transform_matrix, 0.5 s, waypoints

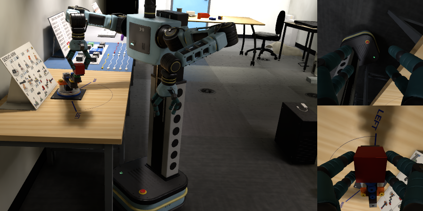R 452 -28 237, 0 0 -100, 98 -22 0, 42, tips 18 -29 131, 19 30 131, -19 29 131, -19 -29 131. L 283 440 135, -6 -16 -98, 94 -35 0, 54, tips 19 35 131, 19 -35 131, -19 -35 131, -19 35 131. Base. Camera 1132 1425 674, -59 -72 -37, -78 62 6
right matrix: 0.220 0.976 0.002 0.452 0.976 -0.220 -0.001 -0.028 -0.001 0.002 -1.000 0.237; gripper: 0.042; thumb: 0.018 -0.029 0.131; index: 0.019 0.030 0.131; middle: -0.019 0.029 0.131; ring: -0.019 -0.029 0.131
left matrix: 0.340 0.938 -0.059 0.283 0.924 -0.345 -0.165 0.440 -0.175 0.002 -0.985 0.135; gripper: 0.054; thumb: 0.019 0.035 0.131; index: 0.019 -0.035 0.131; middle: -0.019 -0.035 0.131; ring: -0.019 0.035 0.131
base: 0.000 0.000 0.000

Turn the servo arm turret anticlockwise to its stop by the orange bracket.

right matrix: 0.220 0.976 0.002 0.452 0.976 -0.220 -0.001 -0.028 -0.001 0.002 -1.000 0.238; gripper: 0.055; thumb: 0.018 -0.036 0.131; index: 0.019 0.035 0.131; middle: -0.019 0.036 0.131; ring: -0.019 -0.036 0.131
left matrix: 0.341 0.938 -0.058 0.283 0.924 -0.345 -0.164 0.440 -0.174 0.002 -0.985 0.135; index: 0.019 -0.035 0.132; middle: -0.019 -0.035 0.132
